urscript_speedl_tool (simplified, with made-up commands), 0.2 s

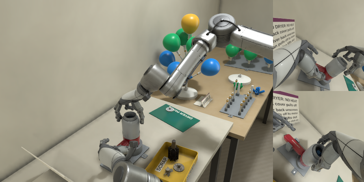R -48 569 833, 1 100 1, -92 1 39, 82, tips 11 2 134, 26 100 136, 7 100 135, -11 43 71. L -88 583 704, 27 34 90, 96 0 -29, 55, tips 11 -2 134, 16 -100 135, 6 -47 80, -11 -44 71. Base. Camera 735, -2 46 89, 100 4 0

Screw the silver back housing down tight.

right: speedl(in_tool([-0.004, -0.006, -0.001, 0.00, 0.03, -1.69]), a=5)
right: rq_move(55)
right: set_thumb([0.000, 0.000, 0.000])
right: set_index([0.000, 0.000, 0.000])
right: set_middle([0.000, 0.000, 0.000])
right: set_ring([0.000, 0.000, 0.000])
left: speedl(in_tool([0.000, 0.000, 0.000, 0.00, 0.00, 0.00]), a=5)
left: rq_move(119)
left: set_thumb([0.000, 0.000, 0.000])
left: set_index([0.000, 0.000, 0.000])
left: set_middle([0.000, 0.000, 0.000])
left: set_ring([0.000, 0.000, 0.000])
set_base([0.000, 0.000, 0.00])
